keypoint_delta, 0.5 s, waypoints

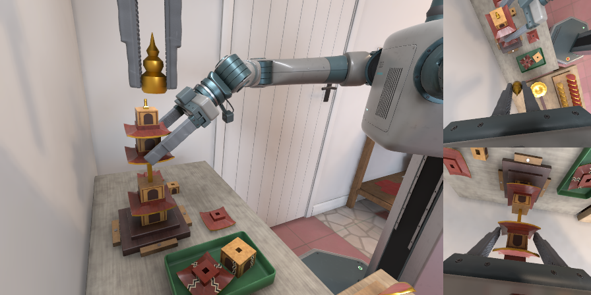R -151 186 454, -69 64 -34, 45 0 -89, 91. L -75 18 259, 0 100 -1, 97 0 23, 26. Base. Camera 396, 2 35 93, 100 -6 0

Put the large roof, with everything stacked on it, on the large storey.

R501563500505502492496502510 L500500500475501494525501505 B500500500
